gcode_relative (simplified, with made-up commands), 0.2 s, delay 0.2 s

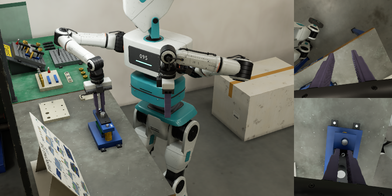R 350 -123 977, 0 0 -100, -87 49 0, 17. L 350 299 1136, 0 0 -100, 78 62 0, 44. Base. Camera 1433 1108 1994, -66 -56 -51, -64 77 -2

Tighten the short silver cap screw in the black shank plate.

T1 G91 G1 X0.1 Y0.4 Z0.3 A0.1 B0.0 C0.3 S0.3
